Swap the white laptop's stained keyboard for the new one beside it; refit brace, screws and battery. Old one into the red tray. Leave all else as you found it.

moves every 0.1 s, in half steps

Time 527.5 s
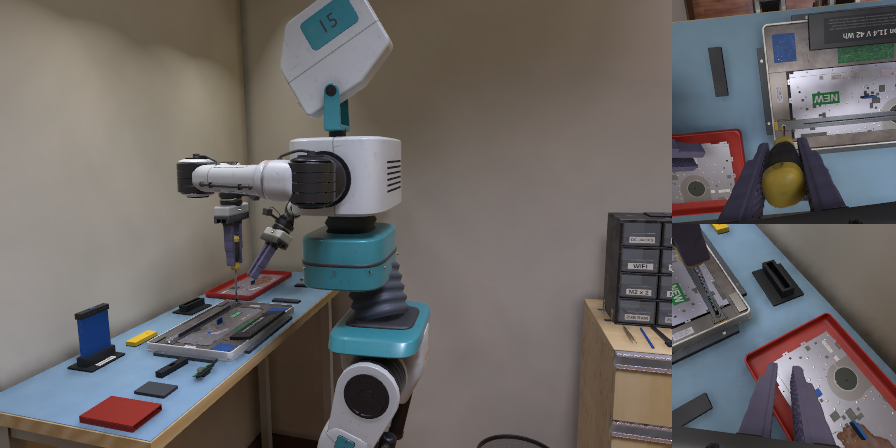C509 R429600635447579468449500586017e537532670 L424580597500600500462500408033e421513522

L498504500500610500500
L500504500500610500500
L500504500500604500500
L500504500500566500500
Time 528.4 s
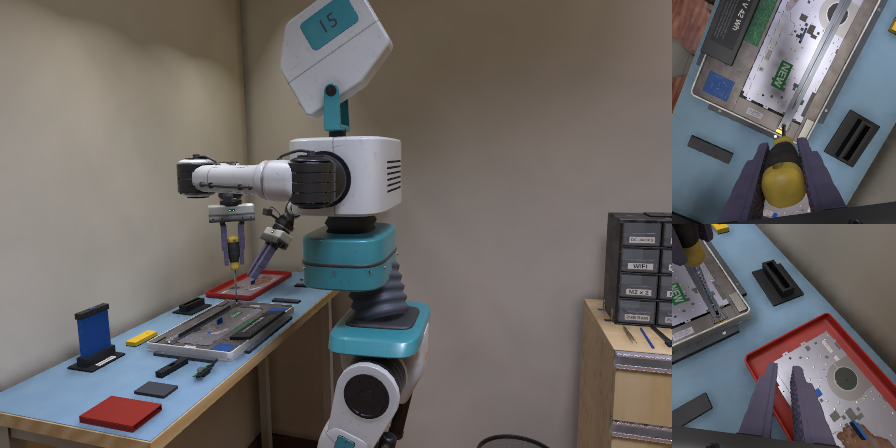C509 R429600635447579468449500586017e537532670 L424580597500600500403500474033e421513522

L500490500500452500500
L500496500500410500500
L500498500500392500500
L502500500500388500500
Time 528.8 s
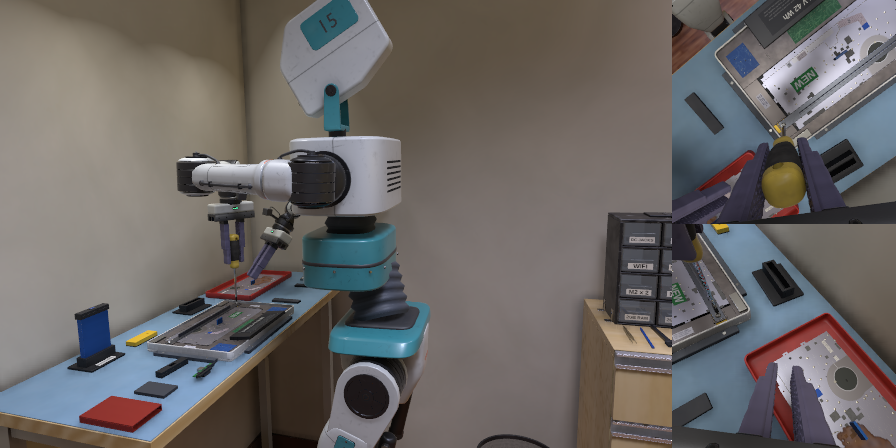C509 R429600635447579468449500586017e537532670 L424579597500600500433500426033e421512522

L502500500500386500500
L500500500500386500500
L500500500500388500500
L500500502500388500500
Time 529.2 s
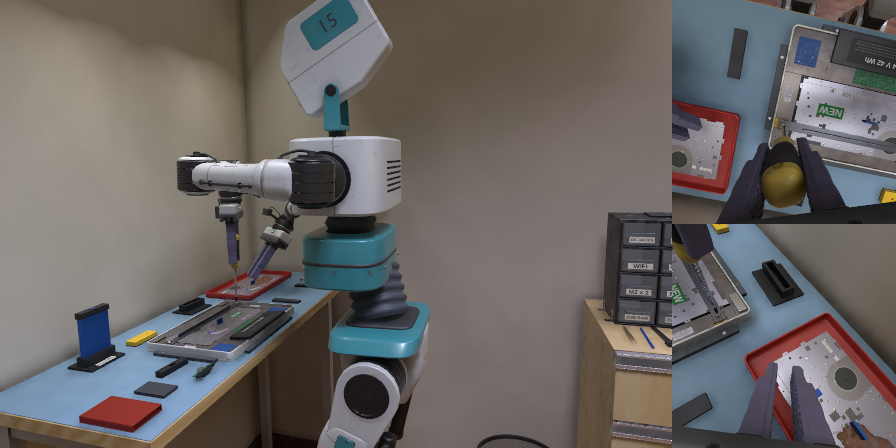C509 R429600635447579468449500586017e537532670 L424579597500600500513500401033e421511522

L500498502500386500500
L500498500500386500500
L500500500500388500500
L500500500500388500500
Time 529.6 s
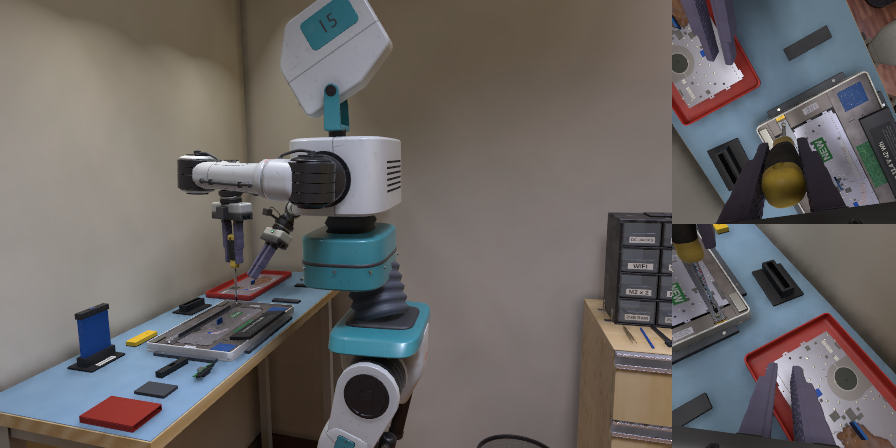C509 R429600635447579468449500586017e537532670 L424579597500600500584500446033e421511522

L500498502500386500500
L500498502500386500500
L500500500500388502500e500502498
L500500500500388502500
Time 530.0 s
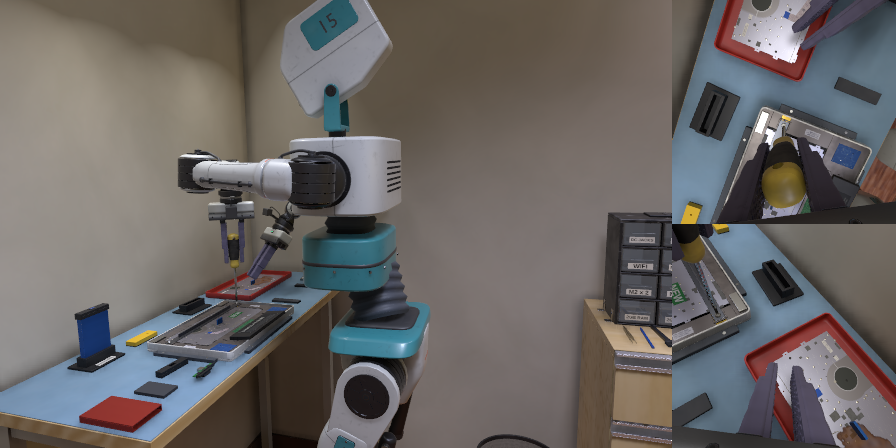C509 R429600635447579468449500586017e537533670 L424579598500600500596500529033e421511523

L500500500500386500500
L500500500500386500500
L498500500500386500500
L498500500500386500500
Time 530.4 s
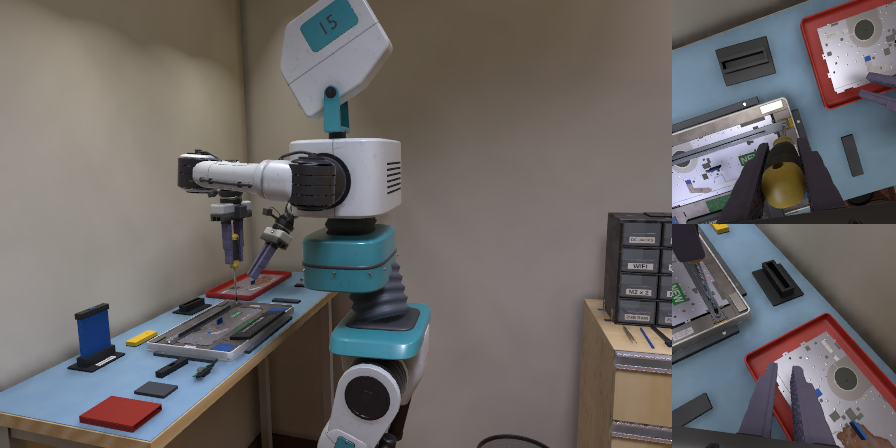C509 R429600635447579468449500586017e537533670 L424579598500600500539500592033e422510523

L500500498500388500500
L500500498500396500500
L500506500500434500500
L500512500500486500500
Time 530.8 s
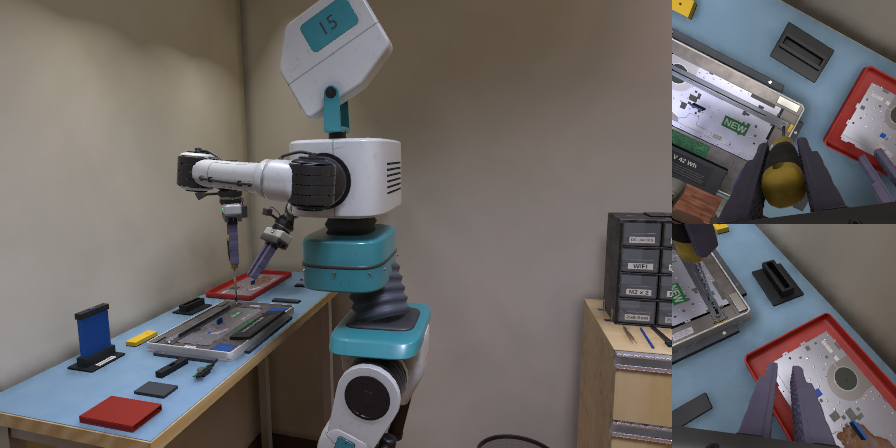C509 R429600635447579468449500586017e537533670 L423579597500600500469500595033e421510522

L500510500500546500500
L500504500500592500500
L500504500500612500500
L500504500500616500500
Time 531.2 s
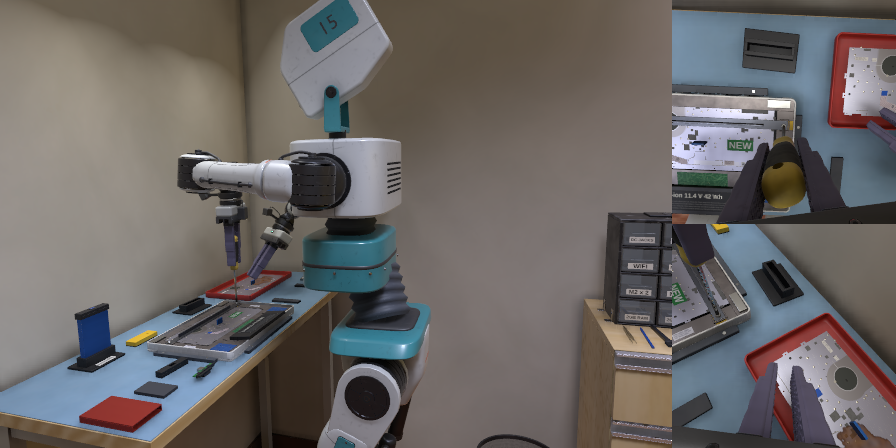C509 R429600635447579468449500586017e537533670 L424580597500600500525500597033e421511522

L500504500500616500500
L500504500500618500500
L500504500500618500500
L500504500500616500500
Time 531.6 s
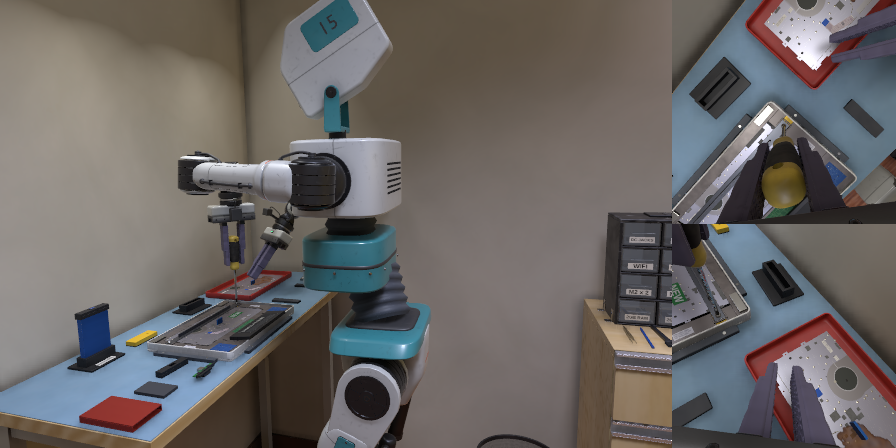C509 R429600635447579468449500586017e537533670 L424580598500600500586500552033e421511523

L500504500500616500500
L500504500500618500500
L500504498500618500500
L500504498500616500500
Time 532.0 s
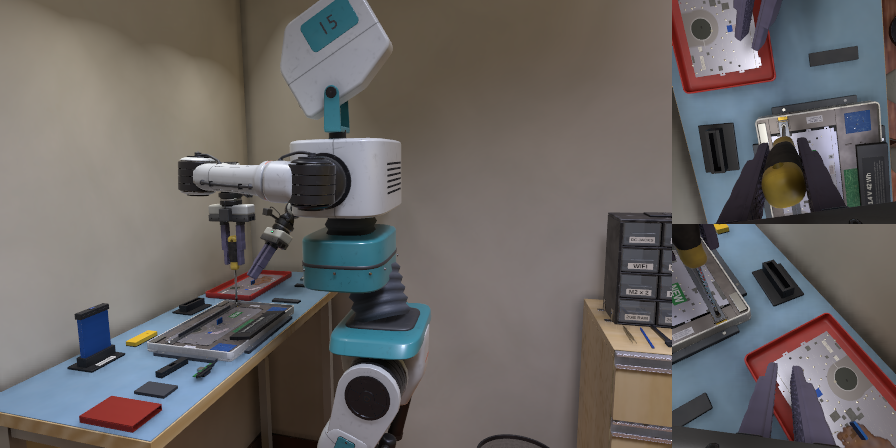C509 R429600635447579468449500586017e537533670 L424580597500600500590500457033e421512523

L500504498500616500500
L500504500500618500500
L500504500500618500500
L500504500500616500500
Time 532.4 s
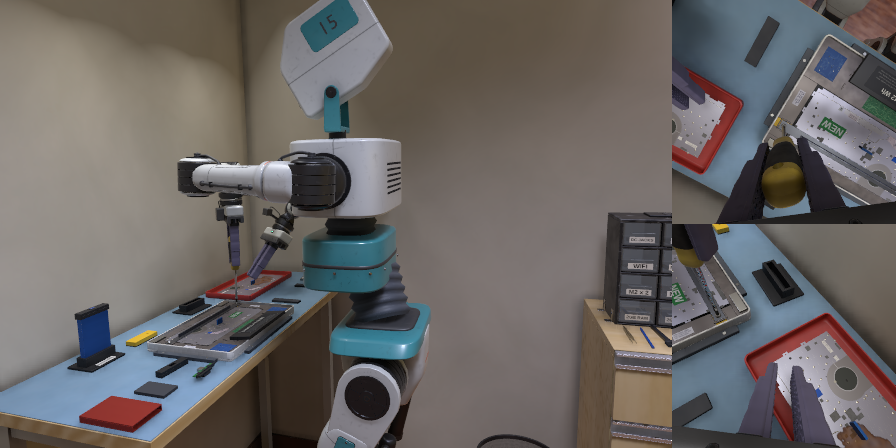C509 R429600635447579468449500586017e537533670 L424580597500600500524500403033e421512522

L500504498500616500500
L500504498500618500500
L498504500500618500500
L498504500500616500500
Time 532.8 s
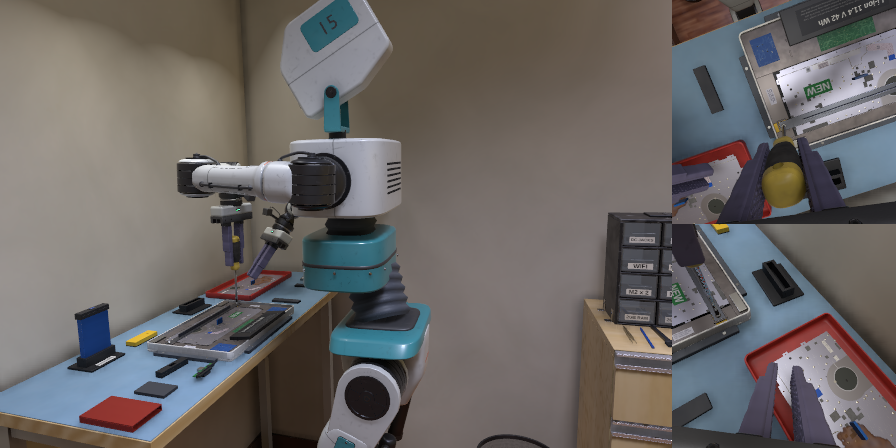C509 R429600635447579468449500586017e537533670 L424580597500600500440500420033e421513522

L498504500500616500500
L500504500500610500500
L500504500500568500500
L500504500500524500500
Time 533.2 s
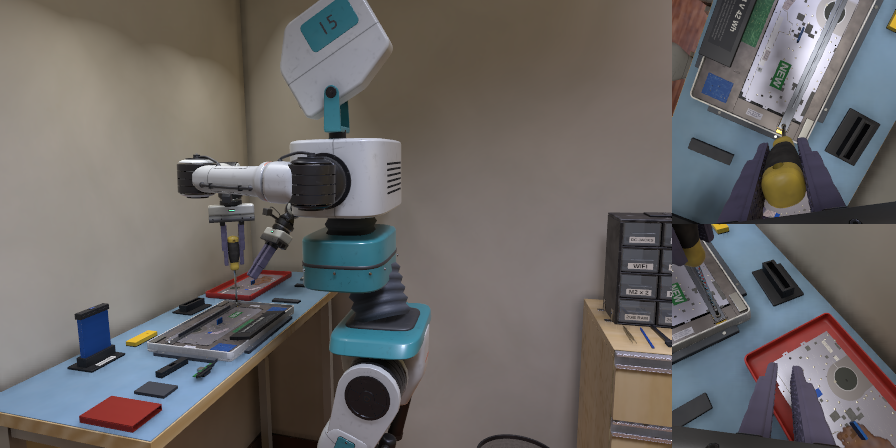C509 R429600635447579468449500586017e537533670 L424580597500600500402500479033e421513522

hold
L500504500500502500500
L500502500
L500496500
L500490500500494500500
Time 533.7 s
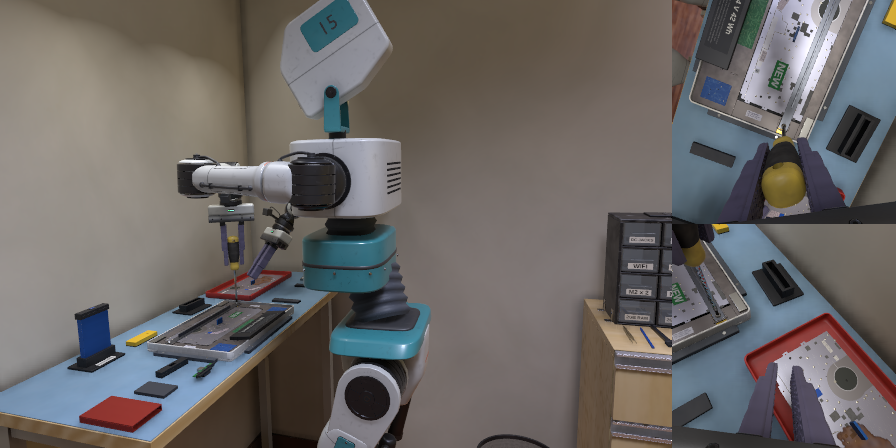C509 R429600635447579468449500586017e537533670 L424580597500600500402500481033e421513522

L500490500500452500500
L500496500500408500500
L500500500500390500500
L502500500500388500500
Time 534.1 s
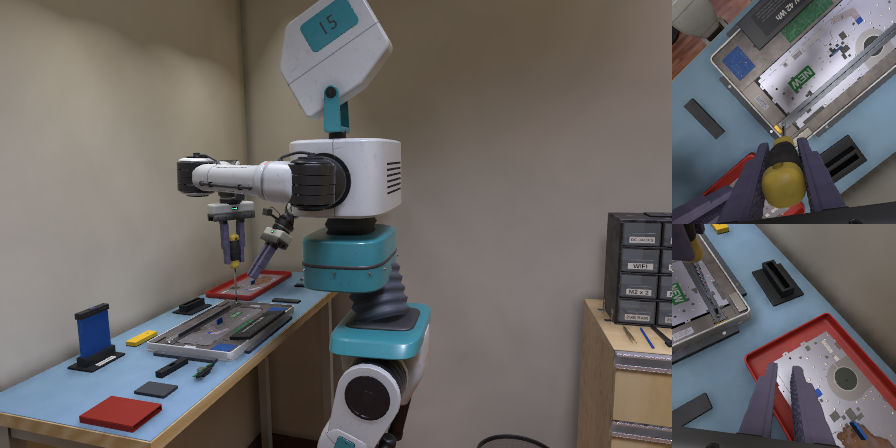C509 R429600635447579468449500586017e537533670 L424579597500600500421500439033e421512522

L502498500500388500500
L500498500500388500500
L500500500500386500500
L500500500500386500500
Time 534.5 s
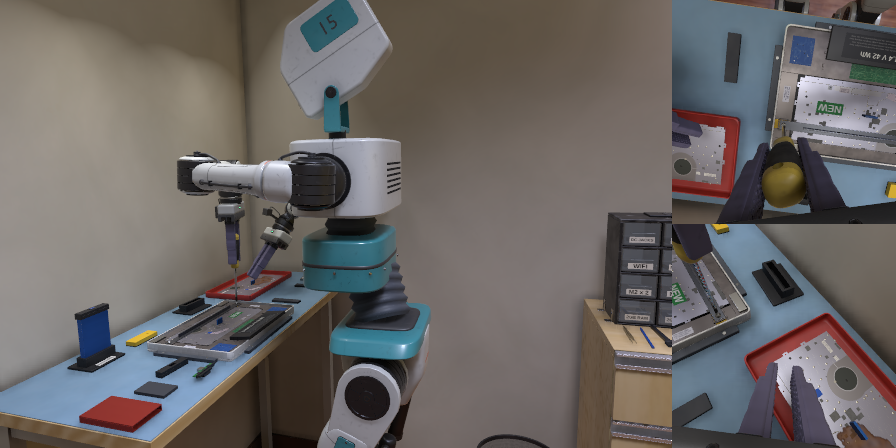C509 R429600635447579468449500586017e537533670 L424579597500600500506500400033e421511522

L500500500500388500500
L500500502500388500500
L500500502500386500500
L500498500500386500500
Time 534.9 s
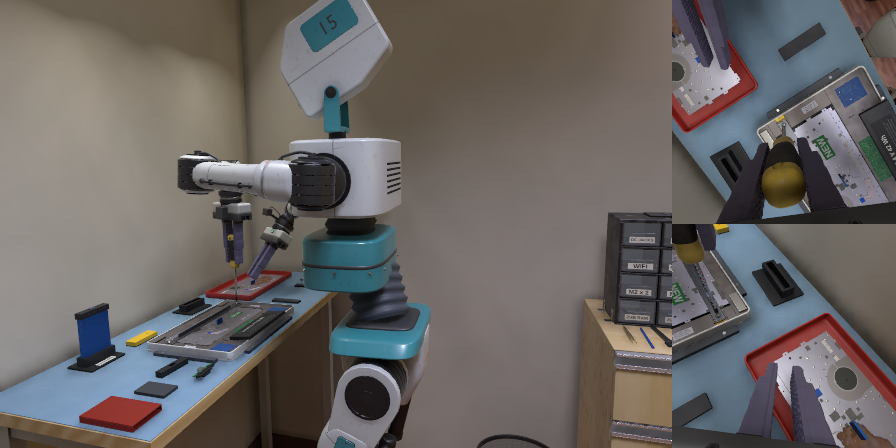C509 R429600635447579468449500586017e537533670 L424579597500600500580500440033e421511522

L500498500500388500500
L500500500500388500500
L500500500500386500500
L500500500500386502500
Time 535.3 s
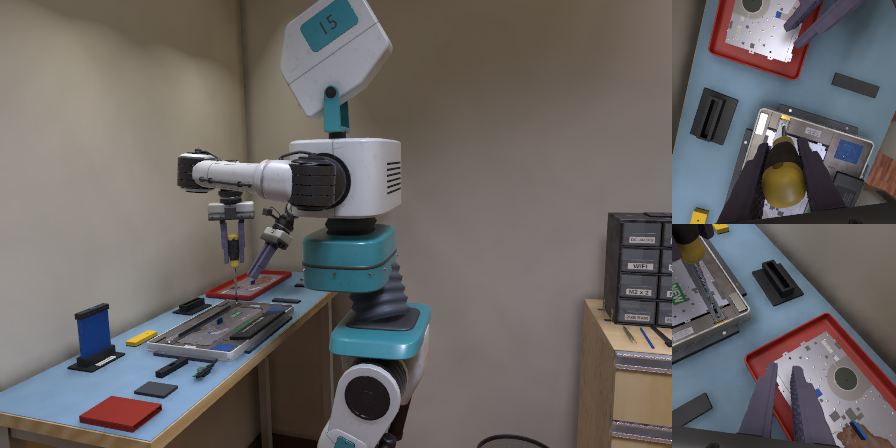C509 R429600635447579468449500586017e537533670 L424579597500600500597500523033e421510522

L498500500500386502500
L500500500500388500500
L500498500500388500500
L498498500500386500500
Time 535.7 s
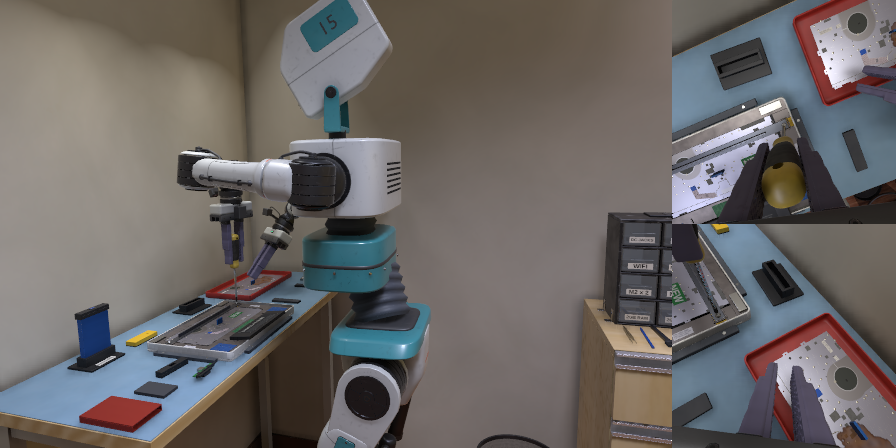C509 R429600635447579468449500586017e537533670 L424579597500600500546500589033e422509522

L500500500500386500500
L500502500500394500500
L500508500500436500500
L500512500500486500500
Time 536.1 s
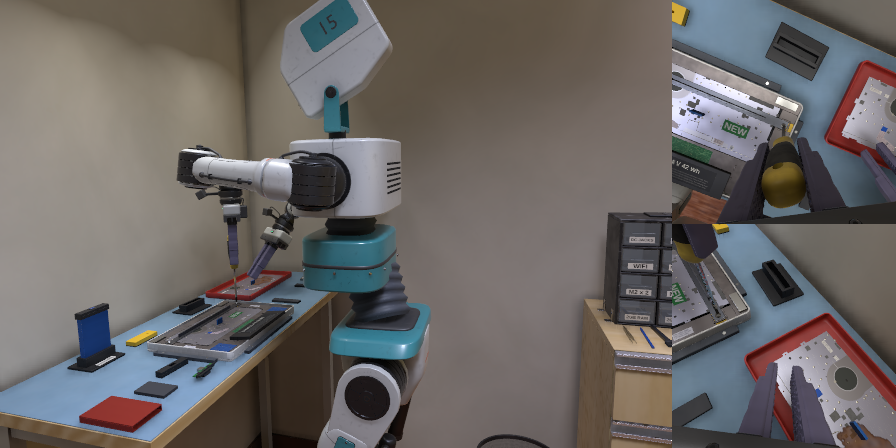C509 R429600635447579468449500586017e537533670 L423579597500600500476500597033e422508522

L500510500500544500500
L500504500500592500500
L500504500500612500500
L500504500500614500500
